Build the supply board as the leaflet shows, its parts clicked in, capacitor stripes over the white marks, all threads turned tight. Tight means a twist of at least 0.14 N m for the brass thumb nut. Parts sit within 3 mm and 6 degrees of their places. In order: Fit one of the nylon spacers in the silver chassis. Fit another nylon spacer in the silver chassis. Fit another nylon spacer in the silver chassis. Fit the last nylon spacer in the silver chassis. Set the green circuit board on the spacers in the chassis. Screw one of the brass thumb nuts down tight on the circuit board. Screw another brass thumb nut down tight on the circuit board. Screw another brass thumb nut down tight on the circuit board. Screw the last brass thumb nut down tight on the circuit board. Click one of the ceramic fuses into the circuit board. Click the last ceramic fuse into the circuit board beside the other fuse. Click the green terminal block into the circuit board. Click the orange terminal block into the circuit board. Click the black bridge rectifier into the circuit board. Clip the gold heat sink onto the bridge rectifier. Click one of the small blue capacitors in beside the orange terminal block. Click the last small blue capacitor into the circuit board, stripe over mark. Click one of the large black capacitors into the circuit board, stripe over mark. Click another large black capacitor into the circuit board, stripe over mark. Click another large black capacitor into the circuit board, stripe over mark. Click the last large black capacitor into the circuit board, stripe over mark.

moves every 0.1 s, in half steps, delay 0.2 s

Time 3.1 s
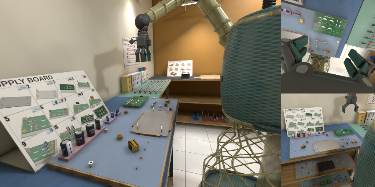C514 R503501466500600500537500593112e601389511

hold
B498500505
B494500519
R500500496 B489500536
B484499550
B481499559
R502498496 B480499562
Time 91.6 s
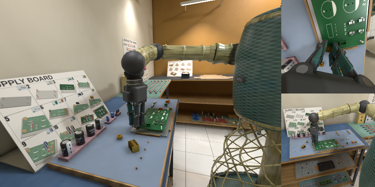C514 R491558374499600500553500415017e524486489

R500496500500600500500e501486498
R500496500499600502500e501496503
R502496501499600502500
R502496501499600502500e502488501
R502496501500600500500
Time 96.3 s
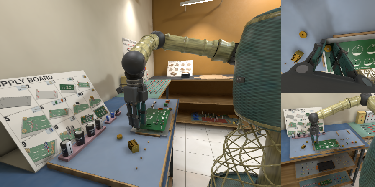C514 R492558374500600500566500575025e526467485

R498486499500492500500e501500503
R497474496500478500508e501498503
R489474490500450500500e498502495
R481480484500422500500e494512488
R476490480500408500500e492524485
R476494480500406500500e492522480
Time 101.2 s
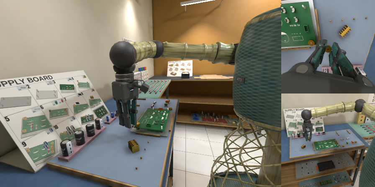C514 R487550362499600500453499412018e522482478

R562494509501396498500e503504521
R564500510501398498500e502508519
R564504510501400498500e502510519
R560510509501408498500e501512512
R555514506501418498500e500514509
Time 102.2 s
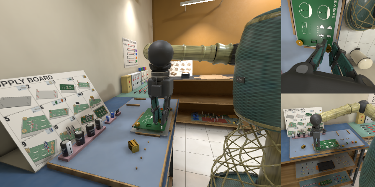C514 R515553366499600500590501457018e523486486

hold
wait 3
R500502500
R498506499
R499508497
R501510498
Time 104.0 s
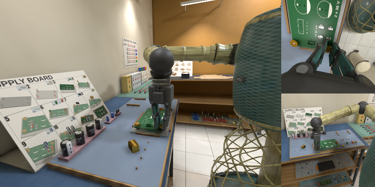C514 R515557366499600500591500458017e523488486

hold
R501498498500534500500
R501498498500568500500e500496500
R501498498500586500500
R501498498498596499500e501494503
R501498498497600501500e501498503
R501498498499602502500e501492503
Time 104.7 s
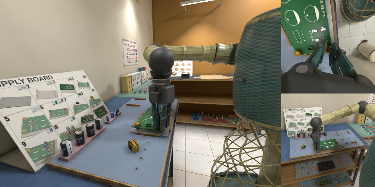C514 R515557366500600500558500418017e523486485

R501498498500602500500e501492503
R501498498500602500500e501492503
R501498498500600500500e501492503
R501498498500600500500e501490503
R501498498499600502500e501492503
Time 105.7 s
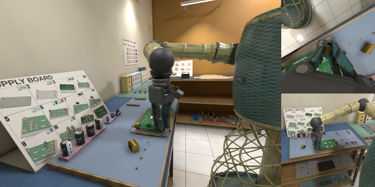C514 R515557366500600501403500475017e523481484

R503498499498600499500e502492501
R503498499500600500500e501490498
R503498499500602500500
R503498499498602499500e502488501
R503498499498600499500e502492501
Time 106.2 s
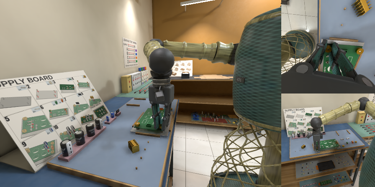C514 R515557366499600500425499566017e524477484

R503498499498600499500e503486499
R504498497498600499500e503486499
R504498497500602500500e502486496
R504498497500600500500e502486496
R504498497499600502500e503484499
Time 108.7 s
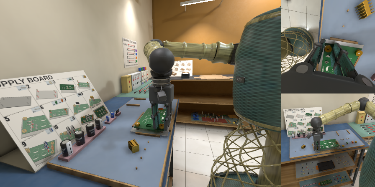C514 R515557366500600500403500524027e523481485

R500500500500400500500e499512502
R500500500500400500500e499512502
R500500500500400500500e499510502
R500500500500400500500e499510502
R501500498500400500500e499510502
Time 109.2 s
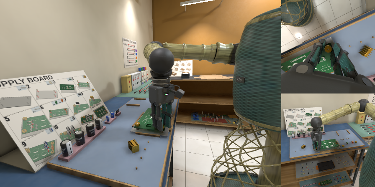C514 R515557366500600500425500434027e523484486

R501500498500400500500e499508497
R500500500500398500500e499508497
R500500500500398500500e499508497
R500500500500400500500e499508497
R501500498500400500500e499508497
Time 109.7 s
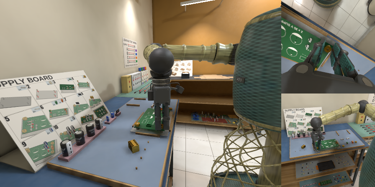C514 R515557366500600500512500401027e523486486

R500500500500398500500e500508504
R500500500500406500486e500508504
R500500500500426500500
R501500498500450500500e499504497
R501500498500476500500
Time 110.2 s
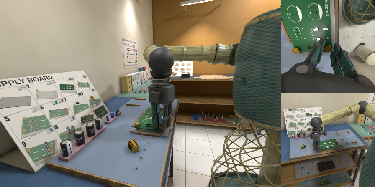C514 R515557366500600500582500443026e523488486

hold
R501500498500500500495
hold
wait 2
R501500498500534500500e500498500
R501500498500570500500e500498500
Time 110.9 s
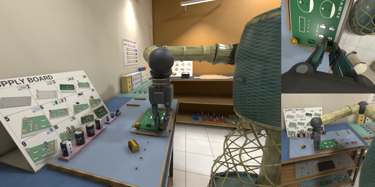C514 R515557366500600500593500464018e523488486

R501500498500590500500e500496500
R501500498500598500500e501492503
R501500498500602500500e501488498
R501500498500604500500e501492503
R501498498499602502500e501494503
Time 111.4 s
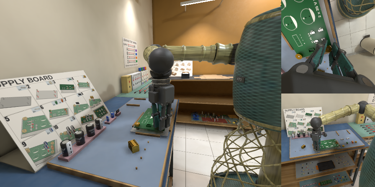C514 R515557366500600500546500411018e523486486

R501498498499602502500e501492503
R501498498500604500500e500490496
R501498498500602500500e501488498
R500498500500602500500e501490498
R502498501500602500500e501492498
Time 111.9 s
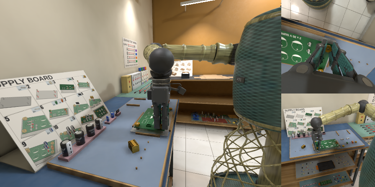C514 R515557366500600500451500413018e523484485

R503498499500602500500e501488498
R503498499500602500500e501490498
R503498499500602500500e502486501
R503498499500602500500e502486501
R503498499500602500500e501490498
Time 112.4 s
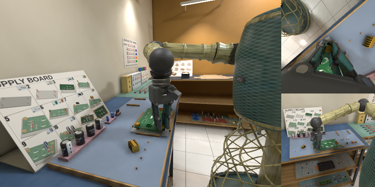C514 R515557366500600500402500482018e523482485

R503498499500604500500e501490498
R503498499500602500500
R503498499499602502500e503482499
R503498499499602502500e502490501
R503498499498602499500e503486499
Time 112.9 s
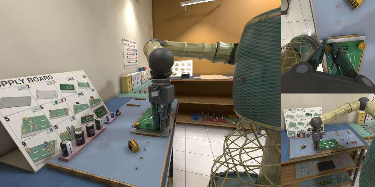C514 R515557366500600500431500572018e524478484

R504498497498604499500e503482495
R504498497500602500500e502486496
R504498497500602500500e502486496
R504498497498602499500e503484495
R504498497498602499500e504482497
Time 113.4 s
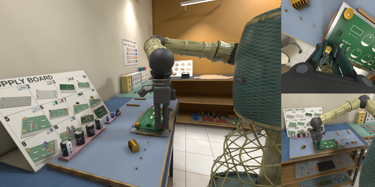C514 R515557366499600500531500595018e524473483

R504498497500594500500e503482495
R504498497500580500510
R504498497498530499509e502494501
R504500497498470499500e498512504
R499502502500430500500e497518507
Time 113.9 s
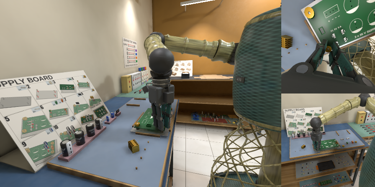C514 R516557366500600501591500542026e525469482

R499500502500410500500e497520507
R500500500500400500500e497518505
R500500500500400500500e497518505
R500500500500400500500e497518505
R500500500500400500500e498514504
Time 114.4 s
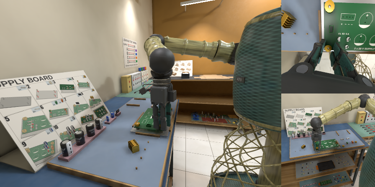C514 R516557366500600500538500593027e524474483

R500500500500400500500e498516504
R500500500500398500500e498514504
R500500500500398500500e498514504
R499500502500400500500e498516504
R500500500500400500500e498514504
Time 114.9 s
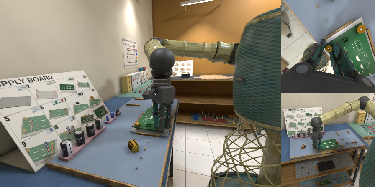C514 R516557366500600500454500589027e524477484

R498500499500400500500e498512499
R498500499500400500500e499510502
R500500500500398500500e499510502
R500498500500398500500e498512499
R500498500500400500500e499510502
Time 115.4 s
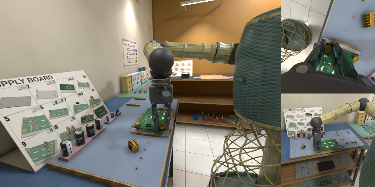C514 R515557366500600499401500513027e523481485

R500500500500400500500e499512502
R500500500500400500500e499510502
R500500500500400500500e499510502
R501500498500400500500e499510502
R501500498500398500500e499508502
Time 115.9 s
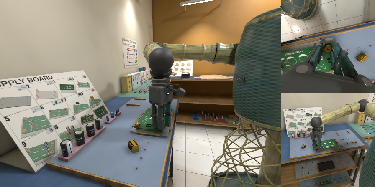C514 R515557366500600500433500425027e523484485

R500500500499400502500e499510502
R500500500499400502500e499512502
R500500500500400500500e499508497
R501500498500400500500e500504500
R503500499500400500500e500506500
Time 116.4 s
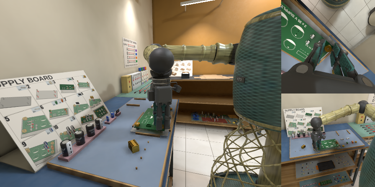C514 R515557366499600500523500403027e523487486

R502500501500408500486e500506500
R500500500500428500500e499506497
R500500500500454500500
R501500498500480500500
hold
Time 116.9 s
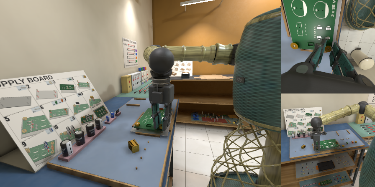C514 R515557366500600499591500459018e523488486

hold
hold
R501500498500500500500
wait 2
R501500498500534500500e500502500
R501500498500568500500e500500500
R501500498500588500500e500496500
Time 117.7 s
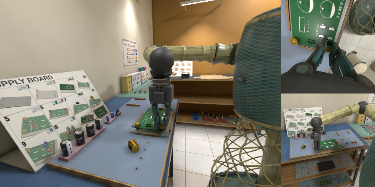C514 R515557366500600500592500461018e523488486

R501500498500598500500e500494500
R501500498500604500500e501492503
R501500498500606500500e501492503
R501500498500604500500e501492503
R501500498500600500500e500494500
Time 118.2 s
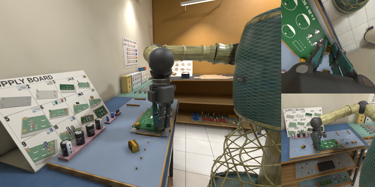C514 R515557366500600500527500404018e523486486

R501500498500602500500e501492503
R500500500500604500500e501490498
R500500500500604500500e501490498
R500500500500602500500e501488498
R503500499500602500500e501490498
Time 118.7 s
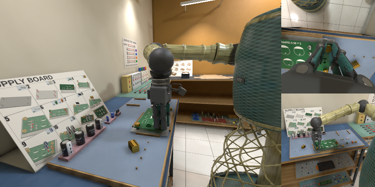C514 R515557366500600500435500424017e523484485

R503500499500602500500e501490498
R503500499500602500500e501490498
R503500499500602500500e502488501
R503500499500602500500e502486496
R503500499500602500500e501490498
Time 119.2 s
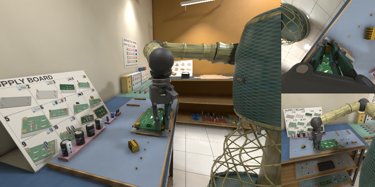C514 R515557366500600500401500512017e523481485

R503498499500602500500e501490498
R503498499500604500500e502486496
R503500499500602500500e502484496
R503500499500602500500e502484496
R503498499500602500500e502484496
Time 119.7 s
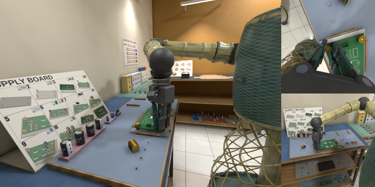C514 R515557366499600500455500589017e524477484

R504498497498602499500e503484495
R504500497498604499500e503484495
R504500497500602500500e503482495
R504498497500600500500e503482495
R504500497498592499500e503484495
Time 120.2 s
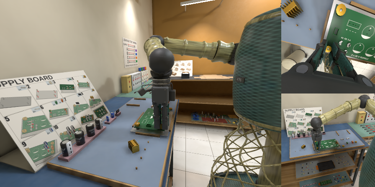C514 R515557366499600500541500591017e524473483

R504500497498582499510e503486499
R504498497500530500500
R504500497500470500500e498508504
R500500500498430499500e497520507
R499500502498410499500e498520510
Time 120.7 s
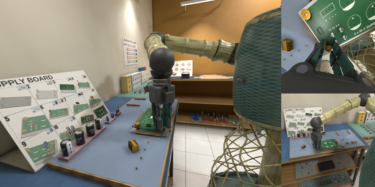C514 R516557366499600500590500543028e525469482

R499500502500400500500e497520505
R500500500500400500500e497518501
R500500500500398500500e497518501
R500500500500400500500e497518501
R500500500500400500500e497518501
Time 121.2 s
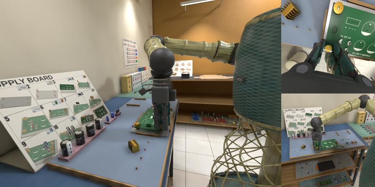C514 R516557366500600499519501598027e524475484

R500500500500400500500e498514504
R500500500500400500500e498514504
R500500500502400501500e498512504
R500500500502400501500e498512504
R500500500500400500500e499510502
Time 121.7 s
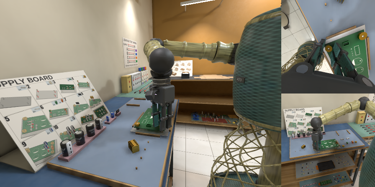C514 R516557366500600500430500572027e523479485

R500500500500398500500e499510502
R500500500500400500500e499510502
R500500500500400500500e499510502
R500500500500398500500e499510502
R500500500500398500500e499510502
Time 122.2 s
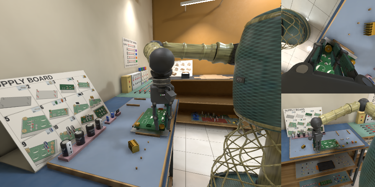C514 R515557366500600500401500484027e523482485

R498500499500400500500e499510502
R498500499500400500500e499510502
R500500500500400500500e499512502
R500500500500400500500e499510502
R501500498500400500500e499508502
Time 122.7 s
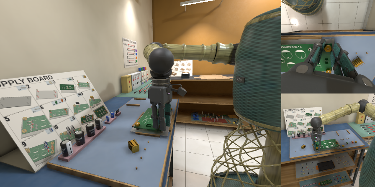C514 R515557366500600500458500409027e523485486

R501500498500400500500e499510502
R501500498500400500500e499508497
R500500500500400500500e500504500
R500500500500400500500e500508504
R500500500500408500486e499510502
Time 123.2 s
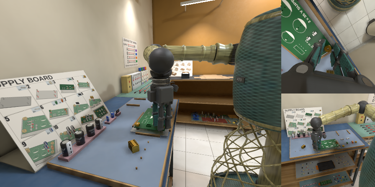C514 R515557366500600500550500413027e523487486

R502500501500428500500
R502500501500454500500e500502500
R501500498500478500500
hold
hold
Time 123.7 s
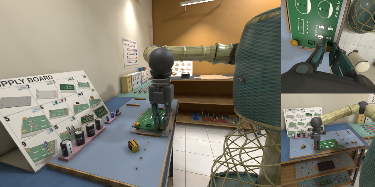C514 R515557366500600500593500463017e523488486

hold
hold
R500500500500534500500e500500500
R500500500500570500500
R501500498500588500500e501492503
R501500498500598500500e500500500
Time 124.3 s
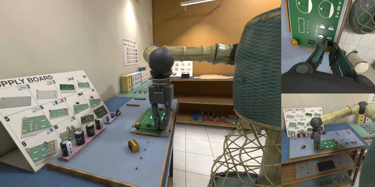C514 R515557366500600500585500448017e523487486

R501500498500602500500e500496500
R501500498500602500500e501488498
R501500498500602500500e501490498
R501500498500602500500e500496500
R501498498500602500500e500494500
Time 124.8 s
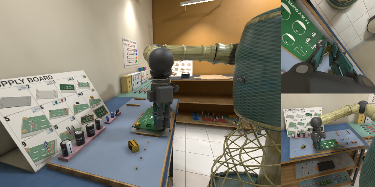C514 R515557366500600500507500400017e523486486

R500498500500602500500e501490498
R501498498500602500500e501490498
R503498499500602500500e501490498
R503498499500602500500e501488498
R503498499500602500500e501490498
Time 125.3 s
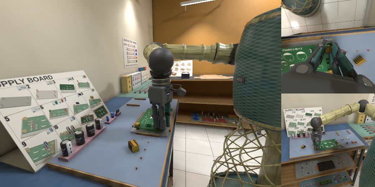C514 R515557366500600500421500439017e523483485

R503498499500602500500e501490498
R503498499500602500500e502486496
R503498499500602500500e502486496
R503498499500602500500e501490498
R503498499500602500500e501488498
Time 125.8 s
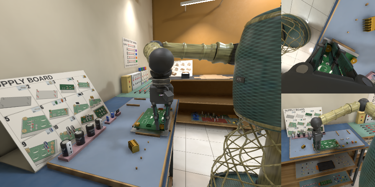C514 R515557366500600500405500531017e523480485

R503498499500602500500e502484496
R503498499500602500500e502484496
R503498499500602500500e502486496
R503498499500602500500e502486496
R504498497500602500500e502486496
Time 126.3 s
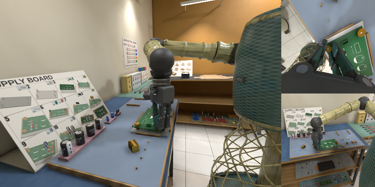C514 R515557366499600500473500596017e524476484

R504498497498602499500
R504498497498604499500e504480497
R504498497500602500500e502488496
R504498497500592500500
R504498497500580500510e503484495
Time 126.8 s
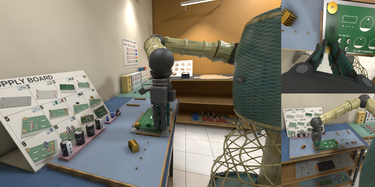C514 R515557366500600500558500582017e524472483

R504498497500530500500
R503500499498470499500
R500500500498430499500e498518510
R500500500500408500500e497522507
R500500500500400500500e497518505
